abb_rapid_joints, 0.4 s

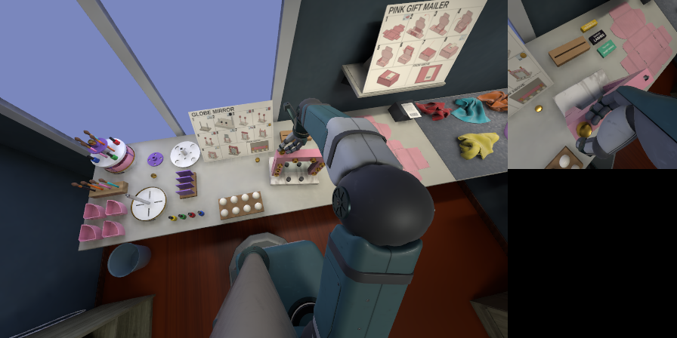R joints -78 41 85 54 72, 138 559 286, -60 -7 -80, 79 9 -60, 33, tips 15 23 124, 23 71 125, 7 71 125. Torso joints 766. Base. Head 80 67. Camera -50 230 913, 7 38 -92, 99 -17 0
MoveAbsJ [-78.3,41.2,85.1,53.8,71.5], vmax, fine, tool0;
g_MoveTo 32.7;
Set_thumb [15.2,23.0,124.1];
Set_index [23.4,70.6,124.8];
Set_middle [6.9,70.9,125.1];
Set_torso [765.9];
Set_base [0.0,0.0,0.0];
Set_head [80.1,67.0];

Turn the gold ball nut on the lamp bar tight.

MoveAbsJ [-79.9,46.9,74.7,58.7,20.7], vmax, fine, tool0;
g_MoveTo 32.8;
Set_thumb [15.0,23.1,124.1];
Set_index [23.4,70.5,124.8];
Set_middle [6.9,70.7,125.1];
Set_base [0.1,0.0,0.0];
Set_head [80.0,67.0];
